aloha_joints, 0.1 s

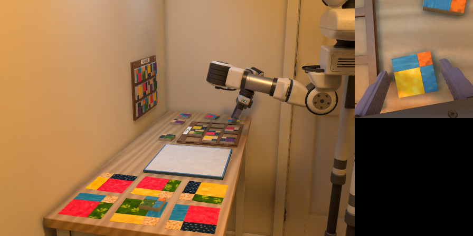R joints -3 102 94 118 102 93 -123, 568 -345 821, 40 5 -91, 13 -99 1, 73. Torso joints 526. Base. Camera 414 1336 1283, 24 -93 -26, -97 -24 -1
[-0.050, 1.781, 1.648, 2.068, 1.773, 1.627, -2.152, 0.66, 0.526, 0.000, 0.000, 0.000]

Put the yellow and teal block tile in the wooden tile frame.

[-0.050, 1.781, 1.648, 2.068, 1.773, 1.627, -2.152, 0.30, 0.526, 0.000, 0.000, 0.000]
